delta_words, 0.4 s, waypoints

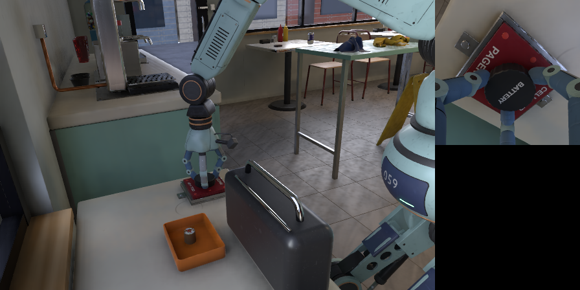R -58 418 773, 0 100 0, -86 0 -51, 49, tips 0 -30 145, 30 17 146, -29 17 146. Base. Camera 458, -2 39 92, 100 6 0

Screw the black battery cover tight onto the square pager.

R down 1 near 2 cw 51 close 15t500527487i463480479m536479479 B500500500
